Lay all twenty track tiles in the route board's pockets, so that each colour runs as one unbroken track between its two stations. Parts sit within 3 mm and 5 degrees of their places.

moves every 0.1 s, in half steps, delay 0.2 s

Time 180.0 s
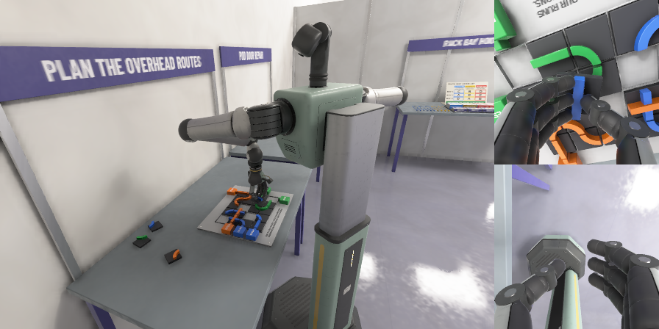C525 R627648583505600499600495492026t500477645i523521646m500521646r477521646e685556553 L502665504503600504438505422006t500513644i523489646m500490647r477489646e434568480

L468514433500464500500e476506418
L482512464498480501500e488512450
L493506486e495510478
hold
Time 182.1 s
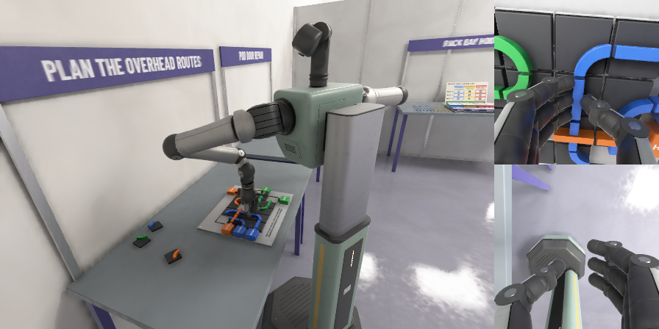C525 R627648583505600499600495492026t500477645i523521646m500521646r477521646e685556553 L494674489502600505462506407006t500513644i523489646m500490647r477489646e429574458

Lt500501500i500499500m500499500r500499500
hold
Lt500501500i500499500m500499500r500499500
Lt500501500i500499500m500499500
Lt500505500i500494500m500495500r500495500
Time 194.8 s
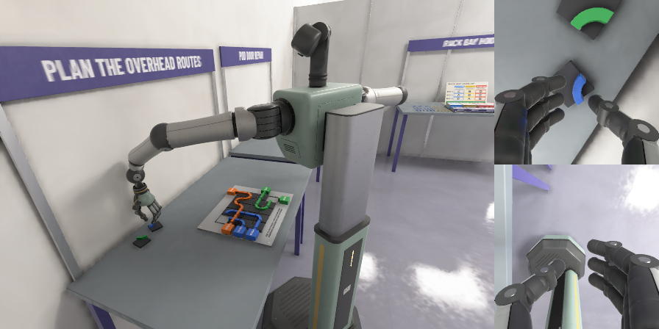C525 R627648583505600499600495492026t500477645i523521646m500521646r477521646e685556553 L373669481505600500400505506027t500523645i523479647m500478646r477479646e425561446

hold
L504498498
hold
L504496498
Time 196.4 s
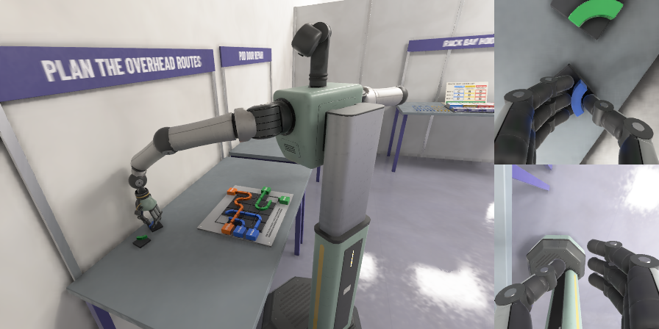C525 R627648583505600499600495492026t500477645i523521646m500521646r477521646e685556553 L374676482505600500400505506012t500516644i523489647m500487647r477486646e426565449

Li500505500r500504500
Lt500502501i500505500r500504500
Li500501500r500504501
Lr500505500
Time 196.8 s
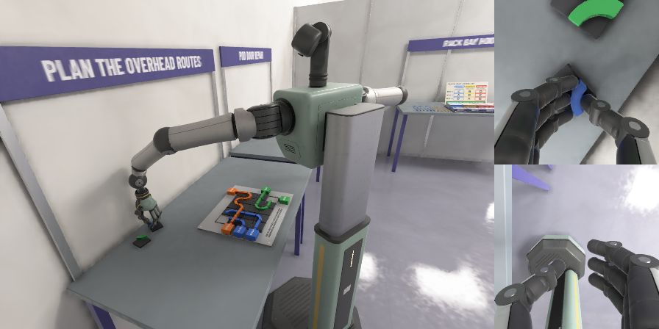C525 R627648583505600499600495492026t500477645i523521646m500521646r477521646e685556553 L373676482504600500400504506011t500514644i523493647m500485647r477491646e426565449

Lt500497499i500503498m500503499r500501499
L501502497t500488495i500508497m500507497r500504497
Lt500481491i500512495m500511496r500508496
L501494497t500479489i500513494m500512495r500510495
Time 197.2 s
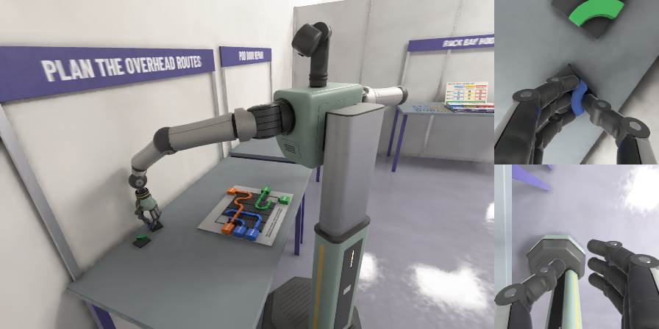C525 R627648583505600499600495492026t500477645i523521646m500521646r477521646e685556553 L373677482505600500400505506008t500512644i523494647m500487646r477494646e426565449

L504484498t500481490
L502466499
L505450497500504500500t500486494i500509496m500509497r500507497
L521450498500518500500t500487494i500508496m500508497r500506497
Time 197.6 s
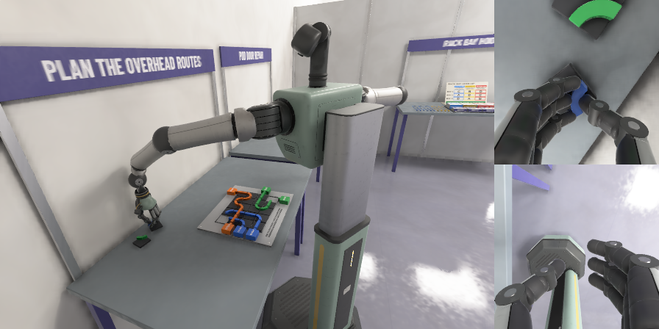C525 R627648583505600499600495492026t500477645i523521646m500521646r477521646e685556553 L373673482505600500400505506007t500511643i523495646m500487646r477494646e426563447

L544460502499534498500
L573472506499560498500i500508497
L595482505499580498500
L608490505502590499500t500486494m500509497r500507497
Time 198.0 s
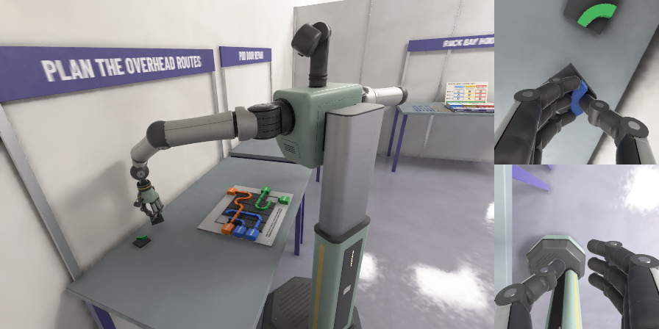C525 R627648583505600499600495492026t500477645i523521646m500521646r477521646e685556553 L382665482505600498405505532007t500512644i523495646m500487646r477494646e425555438

L609494507501590497500t500484492i500510495m500510496r500508496
L609498507501592497500t500482491i500512494m500512495r500509496
L605498507501590497500t500481490r500510496
L609498507499592498500
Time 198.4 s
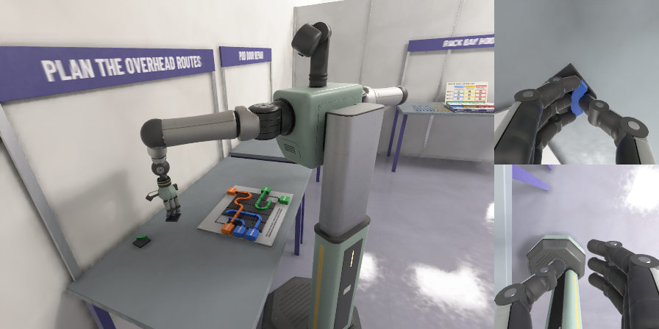C525 R627648583505600499600495492026t500477645i523521646m500521646r477521646e685556553 L405664484502600496446505584007t500512644i523495646m500487646r477494646e426553428

L608498505500590500500
L607498506501590497500e502510499
L607498506501590497500e499512512
L608500505501592497500e498506526
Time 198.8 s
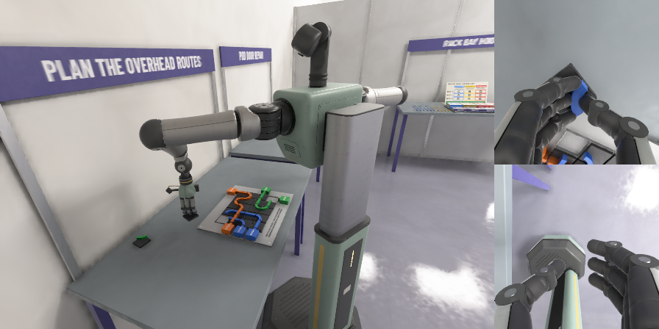C525 R627648583505600499600495492026t500477645i523521646m500521646r477521646e685556553 L428664485499600495512505599006t500511643i523496646m500487646r477494646e426553426

L606502504500590500500
L607506506499592498500
L604510505501588497500
L578512503501566497500
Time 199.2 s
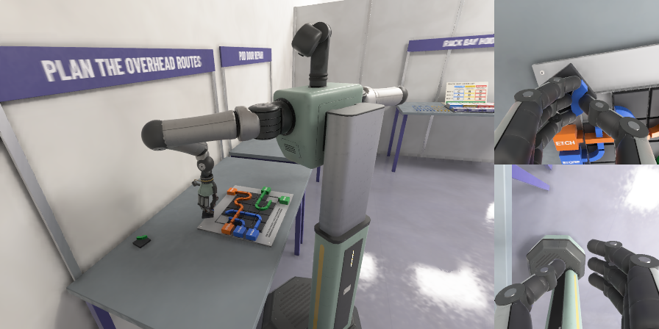C525 R627648583505600499600495492026t500477645i523521646m500521646r477521646e685556553 L451665487496600496573506569006t500511643i523496646m500487646r477494646e425555434

L549512499500542500500
L524508499500520500500t500483492i500510495r500508496
Lt500488495i500508497m500509497r500506498
hold
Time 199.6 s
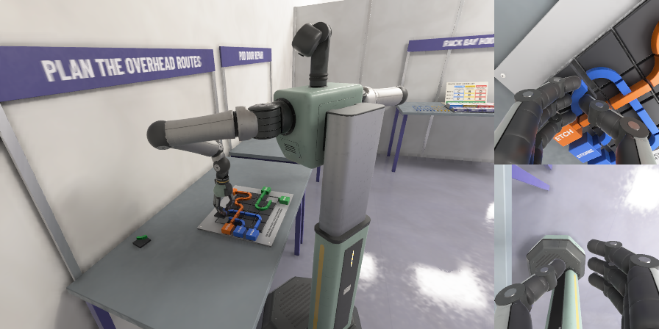C525 R627648583505600499600495492026t500477645i523521646m500521646r477521646e685556553 L464667488495600498592506538007t500511644i523496646m500487646r477494646e425558442

Lr500506497
Lt500487494
hold
L499500498
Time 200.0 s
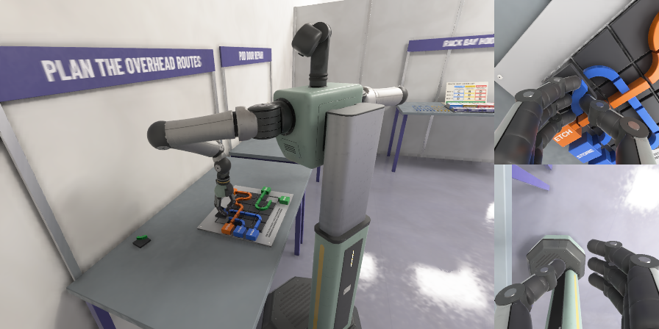C525 R627648583505600499600495492026t500477645i523521646m500521646r477521646e685556553 L464667488495600498592505539007t500512644i523496647m500487646r477494646e425558442

L497500499
hold
hold
hold
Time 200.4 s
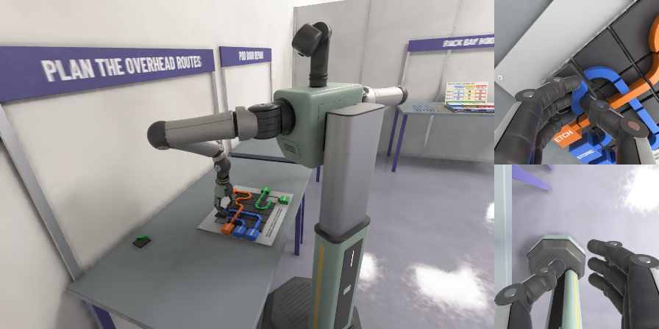C525 R627648583505600499600495492026t500477645i523521646m500521646r477521646e685556553 L463667488495600498592505539007t500512644i523495647m500487646r477494646e425558442

L502500495500494500500
L504504494501488502500e498498505
L502514495
L501522497
L499524498e501522497
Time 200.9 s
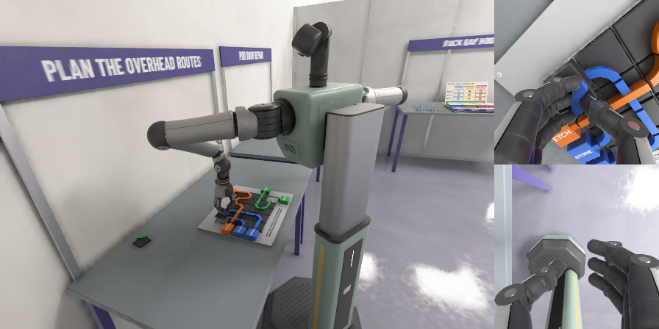C525 R627648583505600499600495492026t500477645i523521646m500521646r477521646e685556553 L464668487495600498590506544007t500512644i523495647m500487646r477494646e425558442

L499520498e503526492
L500516496e502518495
L501512497e500508500
L501508497t500486493i500508496m500509496e499502503
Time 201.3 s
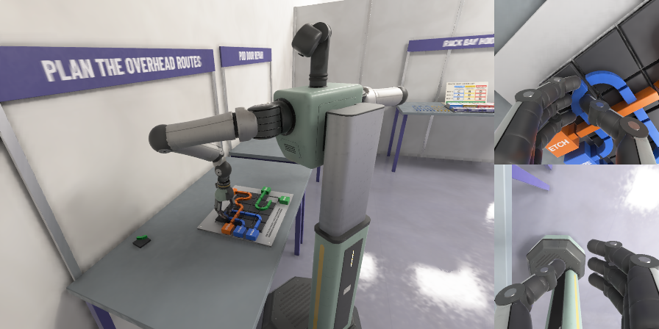C525 R627648583505600499600495492026t500477645i523521646m500521646r477521646e685556553 L464673487495600498590506544007t500512644i523496647m500487646r477494646e425562442

Lt500483492i500510495m500510496r500506498
L499500498502500499500t500485493i500509496
Lt500484492i500509495r500507497
Lt500482491i500511495m500512495r500508497
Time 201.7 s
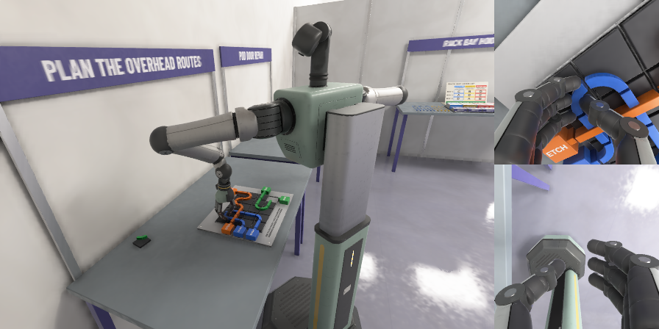C525 R627648583505600499600495492026t500477645i523521646m500521646r477521646e685555553 L464674487495600498590506544007t500512644i523496646m500488646r477494646e425562442

Lt500486493i500508496m500509496r500506497
Lt500495498i500503499m500503499r500502499
L501498497t500501500i500499500m500499500r500499500
hold
Lt500501500i500499500m500499500r500499500
Lt500501500i500499500m500499500r500499500
Lt500503500i500497500m500497500r500497500
Lt500508500i500491500m500494500r500491500
Lt500512500i500486500m500492500r500488500
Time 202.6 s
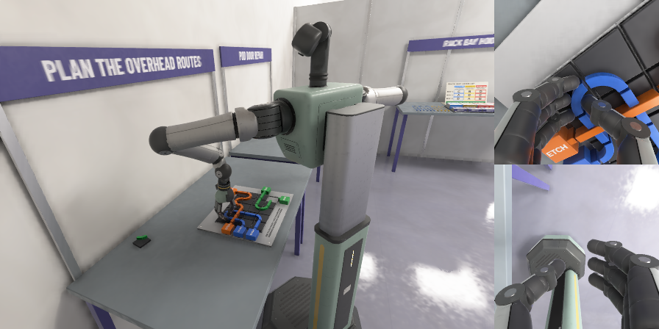C525 R627648583505600499600495492026t500477645i523521646m500521646r477521646e685555553 L464674487495600499590505544012t500515644i523493647m500485647r477492646e425562441

Lm500495500
Lt500509501m500498500
L499490498t500507501
L499474498r500498500
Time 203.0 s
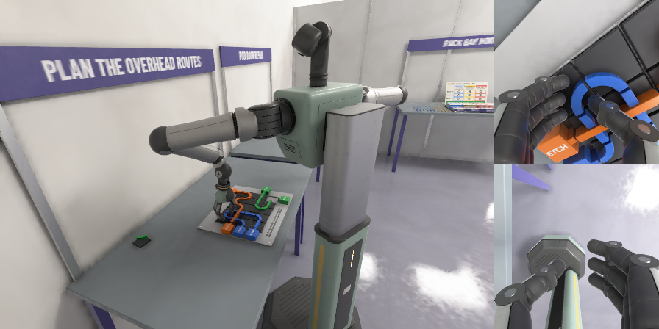C525 R627648583505600499600495492026t500477645i523521646m500521646r477521646e685555553 L464674487495600499590505544028t500525644i523480647m500479647r477481646e425562441

L488466495500494500500t500500501
L469470489500486500500t500496500
L440478479500476500500t500494500
L410486470500464500500
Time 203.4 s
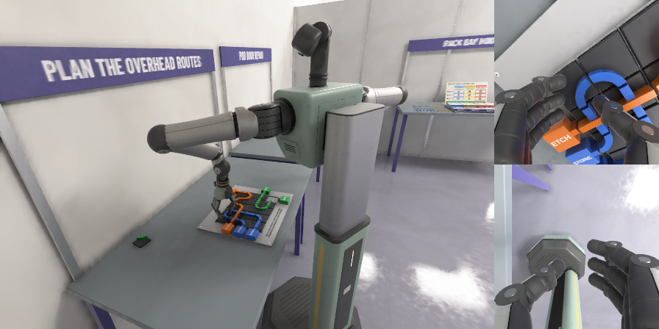C525 R627648583505600499600495492026t500477645i523521646m500521646r477521646e685555553 L461668486495600498588505548031t500527645i523479647m500479647r477479646e425559437

L394492464500456500500
L389496463500454500500
L390498464498454501500
L391500466498454501500
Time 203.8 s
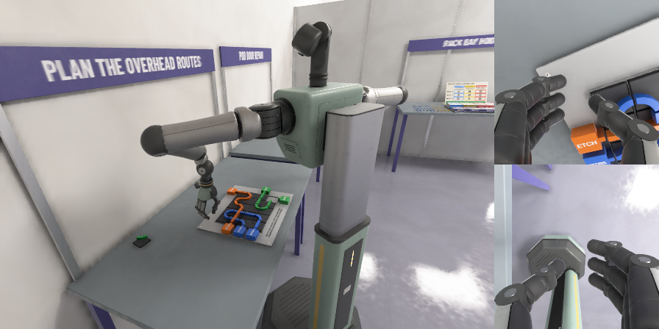C525 R627648583505600499600495492026t500477645i523521646m500521646r477521646e685555553 L439666479496600497569505572027t500523645i523479647m500479647r477479646e428556420

L391500466500456500500
L391500466501456502500
L391500464501456502500
L391498464498454501500
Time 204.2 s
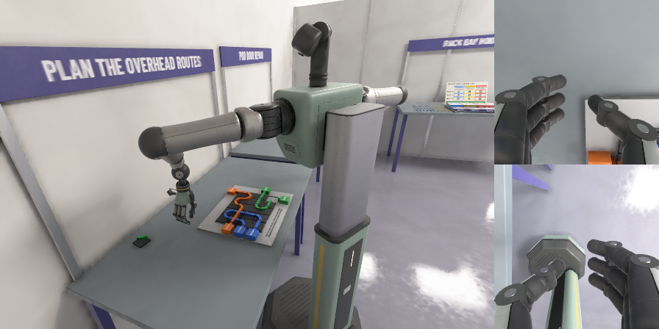C525 R627648583505600499600495492026t500477645i523521646m500521646r477521646e685555553 L415666472498600496541505591026t500523645i523479647m500479647r477479646e430556414

L390498464498454501500e493496522
L391502466501456502500e486500534
L391504468501456502500e485502546
L394506464498454501500e485514559
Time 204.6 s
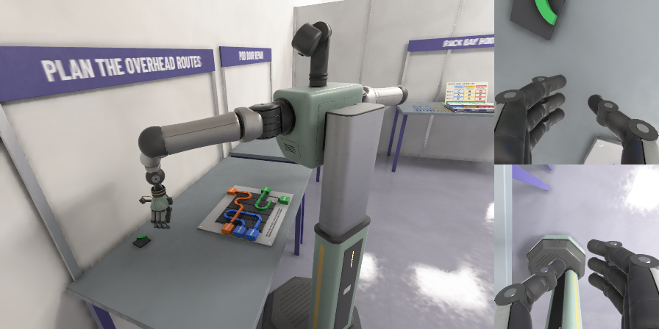C525 R627648583505600499600495492026t500477645i523521646m500521646r477521646e685556553 L391667465500600496508504600026t500523645i523479647m500479647r477479646e429555418

L408508471499462503500e489520557
L437512478499474503500e492522549
L467508488499486503500e493512535
L488502495e500508513
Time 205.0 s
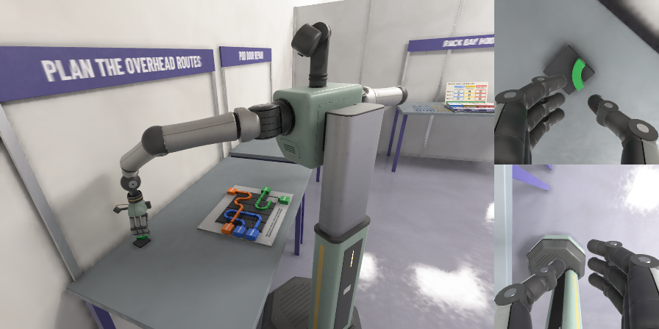C525 R626648583505600499600495492026t500477645i523521646m500521646r477521646e685556553 L372669459502600496481505598026t500523645i523479647m500479647r477479646e426559430

Le500500504
L503498496
hold
hold
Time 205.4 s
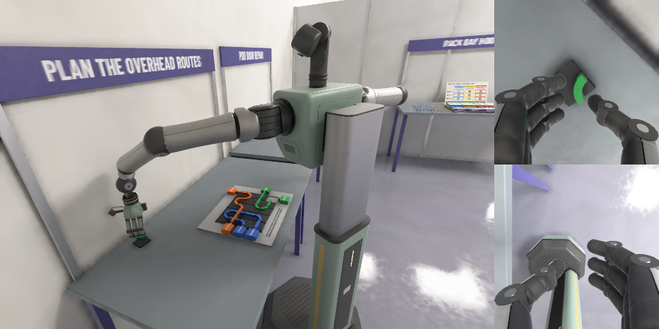C525 R627648583505600499600495492026t500477645i523521646m500521646r477521646e685556553 L370669458501600495478505598026t500523645i523479647m500479647r477479646e426559431

hold
hold
L504498498
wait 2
L502500499i500501500
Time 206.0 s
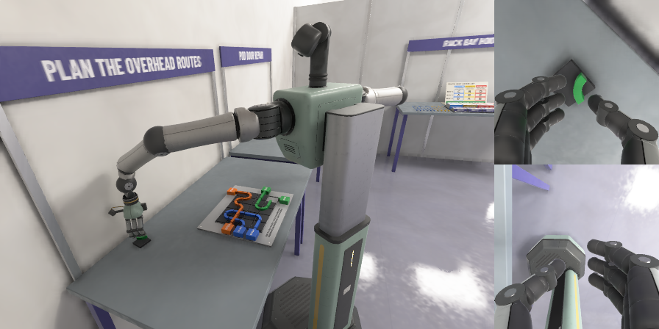C525 R627648583505600499600495492026t500477645i523521646m500521646r477521646e685556553 L370670458501600495479505598026t500523645i523479647m500479647r477479646e426559431

L502514499t500496500i500504500m500504500r500503500
L502528499t500495500i500506500m500505500r500504500
L502528499t500495500m500505500
L500522500t500495500i500506500m500505500r500504500
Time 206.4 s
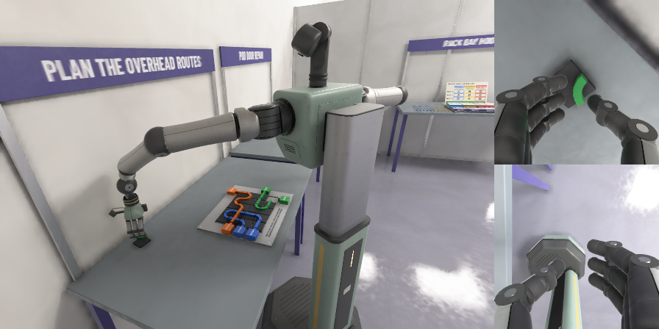C525 R627648583505600499600495492026t500477645i523521646m500521646r477521646e685556553 L370673458501600495479505598021t500520645i523482647m500481647r477481646e426561433

L502514499t500495500i500506500m500505500r500504500
L502510499t500495500i500506500m500505500r500504500
Lt500495500i500506500m500501500r500504500
Lt500496500i500506499r500504500
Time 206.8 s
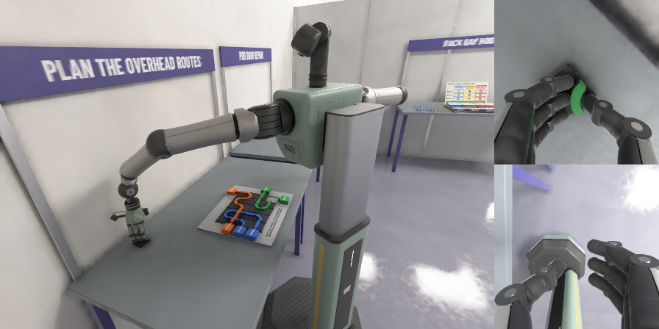C525 R627648583505600499600495492026t500477645i523521646m500521646r477521646e685556553 L370676459501600495479505598012t500515645i523489647m500485647r477485646e426563434

Lt500496500i500506499r500504500
Lt500501500i500501499r500504500
Lr500504500
Lr500504500
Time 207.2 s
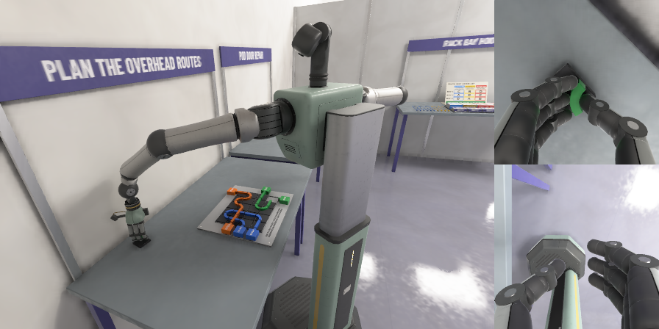C525 R627648583505600499600495492026t500477645i523521646m500521646r477521646e685556553 L370676459501600496479505598010t500512645i523492647m500485647r477490646e426563435

Li500501500r500504501
Lr500499500
Lt500493497i500505498m500506498r500503498
Lt500485493i500509496m500510496r500507496
Lt500479489i500512494m500513495r500511495
L503494496
L503484496t500481491r500509496
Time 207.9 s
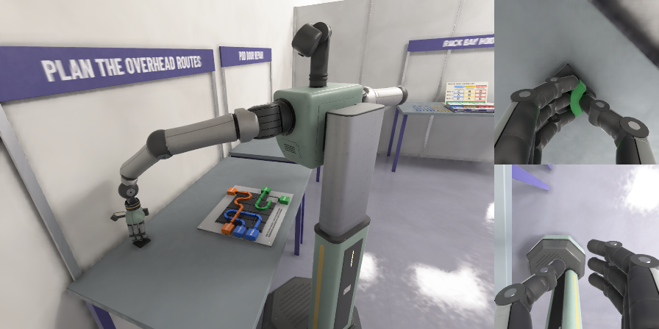C525 R627648583505600499600495492026t500477645i523521646m500521646r477521646e685556553 L370677459501600495479505598007t500511643i523493646m500486646r477493646e426563435

L501466497
L504450500500502500500
L524450508500512500500m500513495
L547460517500524500500
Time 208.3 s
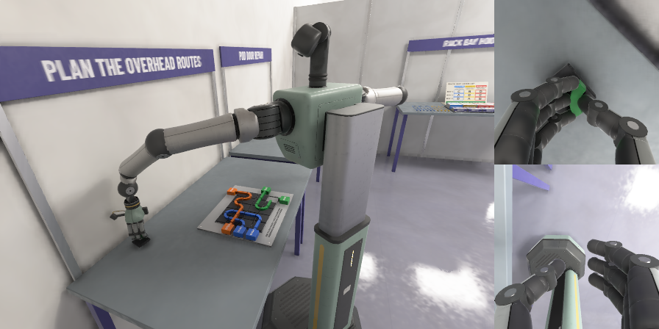C525 R627648583505600499600495492026t500477645i523521646m500521646r477521646e685556553 L370672458501600495479505598006t500510643i523493646m500486647r477493646e426560431

L577472528499540498500
L601482538499554498500
L613490545502560499500
L615496544502560499500
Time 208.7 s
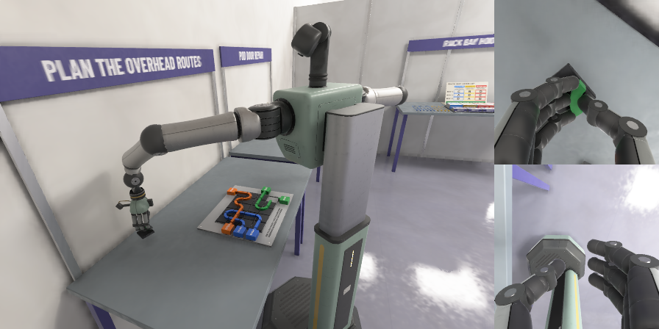C525 R627648583505600499600495492026t500477645i523521646m500521646r477521646e685556553 L382665463500600495502505600006t500510643i523493646m500486647r477493646e428555420

L615498544501562497500
L614498543499562498500
L615498544499560498500
L615498544501560497500e491496527
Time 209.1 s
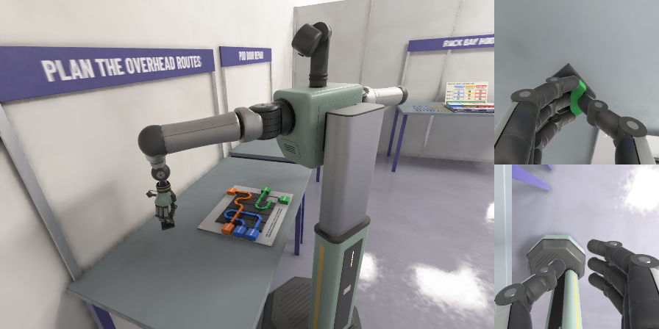C525 R627648583505600499600495492026t500477645i523521646m500521646r477521646e685556553 L407664473497600496546505589006t500510643i523493646m500486647r477493646e429555416

L612498544501560497500
L613498545502562499500
L614500543502560499500
L614500543499560498500
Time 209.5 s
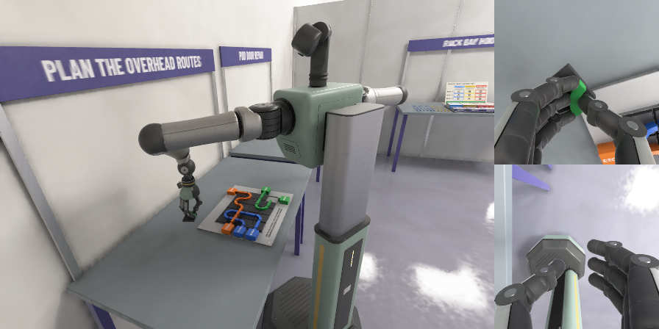C525 R627648583505600499600495492026t500477645i523521646m500521646r477521646e685556553 L431664483496600497581505559006t500510643i523493646m500486647r477493646e427555424

L612498544499562498500e489506593
L612498544501562497500e496502606
L612498544502560499500
L611498542500560500500
